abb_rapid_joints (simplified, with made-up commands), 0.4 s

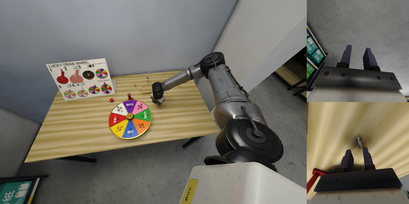R joints 79 69 -116 102 -108 59 -46, 421 -450 52, 0 -8 -100, -100 7 0, 28. L joints 80 74 -98 131 76 -79 -1, 360 330 187, 0 0 -100, -86 -51 0, 34. Torso joints 420. Base. Head -56 57. Camera 199 -58 737, 31 -46 -83, -83 -56 0
T_ROB_R: MoveAbsJ [78.6,69.3,-115.6,102.0,-107.5,58.7,-45.8], v10, fine, tool0;
T_ROB_R: g_MoveTo 28.0;
T_ROB_L: MoveAbsJ [79.9,74.1,-97.8,131.4,75.9,-79.0,-0.7], v10, fine, tool0;
T_ROB_L: g_MoveTo 33.8;
Set_torso [420.3];
Set_base [0.0,0.0,0.0];
Set_head [-56.0,56.6];

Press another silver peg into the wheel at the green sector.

T_ROB_R: MoveAbsJ [78.2,67.6,-118.7,100.5,-108.3,55.9,-44.5], v60, fine, tool0;
T_ROB_R: g_MoveTo 28.4;
T_ROB_L: MoveAbsJ [79.9,74.1,-97.8,131.4,76.0,-79.0,-0.7], v10, fine, tool0;
Set_base [0.0,-0.1,0.0];
